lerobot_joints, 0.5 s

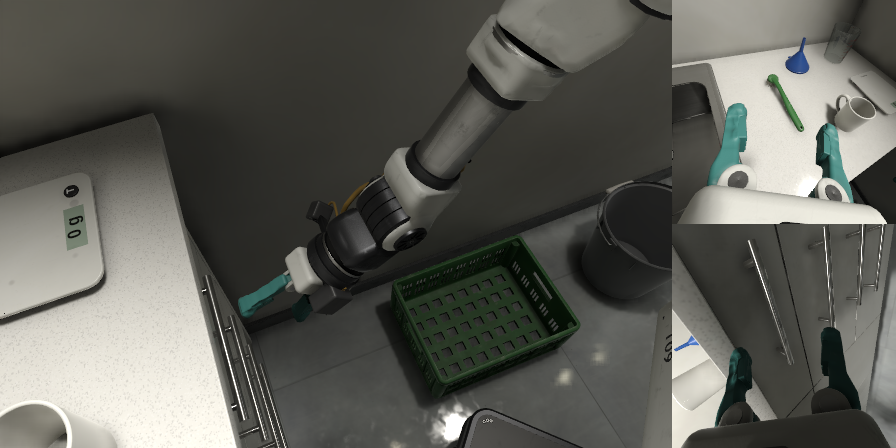R joints 16 52 24 110 -54 -23 -84, 538 -38 853, 55 54 -64, -46 -45 -77, 72. L joints 122 92 120 142 71 -57 37, 394 379 1150, 88 22 -41, 20 -97 -11, 72. Torso joints 655. Camera 354 131 1408, 25 -47 -85, -91 -41 -5
{"right_j1.pos": 16.2, "right_j2.pos": 52.5, "right_j3.pos": 23.8, "right_j4.pos": 109.6, "right_j5.pos": -54.1, "right_j6.pos": -22.8, "right_j7.pos": -84.1, "right_grip.pos": 100, "left_j1.pos": 121.7, "left_j2.pos": 92.0, "left_j3.pos": 119.9, "left_j4.pos": 142.3, "left_j5.pos": 71.2, "left_j6.pos": -57.4, "left_j7.pos": 37.2, "left_grip.pos": 100, "t1.pos": 655.3}

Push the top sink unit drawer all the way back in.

{"right_j1.pos": 24.0, "right_j2.pos": 44.7, "right_j3.pos": 24.7, "right_j4.pos": 120.7, "right_j5.pos": -59.1, "right_j6.pos": -26.1, "right_j7.pos": -82.9, "right_grip.pos": 100, "left_j1.pos": 121.5, "left_j2.pos": 91.8, "left_j3.pos": 120.1, "left_j4.pos": 142.2, "left_j5.pos": 71.3, "left_j6.pos": -57.5, "left_j7.pos": 37.3, "left_grip.pos": 100, "t1.pos": 654.5}
